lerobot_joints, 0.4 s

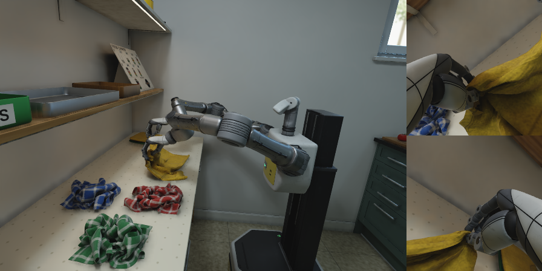R joints 97 52 -74 77 -124 64 -120, 819 -156 928, 35 -4 -94, 93 -10 35, 0, tips 18 47 133, 27 61 135, 8 56 138, -11 52 131. L joints 110 57 -97 90 -113 46 -115, 753 111 899, 32 -5 -95, -93 15 -33, 0, tips 21 -62 128, 25 -78 135, 6 -58 137, -11 -61 131. Torso joints 459. Base. Camera 498 1158 1313, 0 -97 -26, -100 -2 7
{"right_j1.pos": 96.9, "right_j2.pos": 52.2, "right_j3.pos": -73.8, "right_j4.pos": 77.1, "right_j5.pos": -124.3, "right_j6.pos": 64.3, "right_j7.pos": -119.9, "right_grip.pos": 0, "right_thumb_x.pos": 18.1, "right_thumb_y.pos": 46.8, "right_thumb_z.pos": 132.5, "right_index_x.pos": 27.1, "right_index_y.pos": 61.5, "right_index_z.pos": 134.7, "right_middle_x.pos": 8.0, "right_middle_y.pos": 55.8, "right_middle_z.pos": 137.6, "right_ring_x.pos": -11.4, "right_ring_y.pos": 51.8, "right_ring_z.pos": 131.0, "left_j1.pos": 109.9, "left_j2.pos": 56.7, "left_j3.pos": -97.1, "left_j4.pos": 90.1, "left_j5.pos": -113.3, "left_j6.pos": 46.2, "left_j7.pos": -115.1, "left_grip.pos": 0, "left_thumb_x.pos": 20.9, "left_thumb_y.pos": -61.8, "left_thumb_z.pos": 128.2, "left_index_x.pos": 25.1, "left_index_y.pos": -77.7, "left_index_z.pos": 134.8, "left_middle_x.pos": 5.5, "left_middle_y.pos": -58.2, "left_middle_z.pos": 137.4, "left_ring_x.pos": -11.3, "left_ring_y.pos": -60.6, "left_ring_z.pos": 131.4, "t1.pos": 459.2, "forward.pos": 0.0, "left.pos": 0.0, "turn_left.pos": 0.0}

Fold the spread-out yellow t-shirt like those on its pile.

{"right_j1.pos": 94.0, "right_j2.pos": 46.4, "right_j3.pos": -73.9, "right_j4.pos": 64.5, "right_j5.pos": -122.1, "right_j6.pos": 58.3, "right_j7.pos": -127.3, "right_grip.pos": 0, "right_thumb_x.pos": 22.0, "right_thumb_y.pos": 78.4, "right_thumb_z.pos": 115.1, "right_index_x.pos": 21.6, "right_index_y.pos": 42.5, "right_index_z.pos": 125.8, "right_middle_x.pos": 5.5, "right_middle_y.pos": 40.0, "right_middle_z.pos": 127.9, "right_ring_x.pos": -11.4, "right_ring_y.pos": 51.7, "right_ring_z.pos": 131.0, "left_j1.pos": 106.0, "left_j2.pos": 52.3, "left_j3.pos": -97.2, "left_j4.pos": 79.0, "left_j5.pos": -105.4, "left_j6.pos": 43.2, "left_j7.pos": -126.2, "left_grip.pos": 0, "left_thumb_x.pos": 21.9, "left_thumb_y.pos": -80.7, "left_thumb_z.pos": 116.3, "left_index_x.pos": 23.4, "left_index_y.pos": -58.0, "left_index_z.pos": 129.4, "left_middle_x.pos": 5.7, "left_middle_y.pos": -40.8, "left_middle_z.pos": 128.7, "left_ring_x.pos": -11.3, "left_ring_y.pos": -60.6, "left_ring_z.pos": 131.5, "t1.pos": 459.2, "forward.pos": -0.1, "left.pos": 0.1, "turn_left.pos": 0.0}
